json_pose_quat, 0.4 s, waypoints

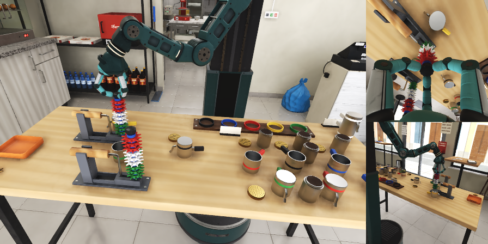R 295 -468 198, 0 -1 -100, -26 97 0, 27, tips 0 -22 135, 19 11 135, -19 11 135. Base. Camera 1001 -203 521, -86 -2 -51, -4 100 3
{"arm": {"position": [0.295, -0.468, 0.198], "rotation": [0.001, 0.131, -0.991, 0.002], "gripper": 0.027, "thumb": [0.000, -0.022, 0.135], "index": [0.019, 0.011, 0.135], "middle": [-0.019, 0.011, 0.135]}, "base": [0.000, 0.000, 0.000]}

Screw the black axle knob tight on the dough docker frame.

{"arm": {"position": [0.295, -0.468, 0.196], "rotation": [0.000, 0.129, -0.992, 0.002], "gripper": 0.026, "thumb": [0.000, -0.018, 0.136], "index": [0.021, 0.012, 0.136], "middle": [-0.019, 0.012, 0.136]}, "base": [0.000, 0.000, 0.001]}
